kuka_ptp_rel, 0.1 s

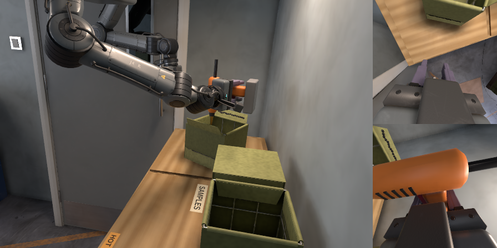R joints 17 34 -48 82 -11 30 -61, 523 -56 319, 50 87 0, 0 0 100, 48. L joints -40 3 -6 130 -14 -77 -6, 240 177 230, 20 -10 -98, -46 -89 0, 40. Torso joints 781. Base. Camera 538 -974 506, -19 92 -33, 97 22 5

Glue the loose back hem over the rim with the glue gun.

R: PTP_REL {A1 -0.95, A2 0.20, A3 -0.07, A4 1.35, A5 0.52, A6 -0.77, A7 -0.27}
R: GRIP(43.5)
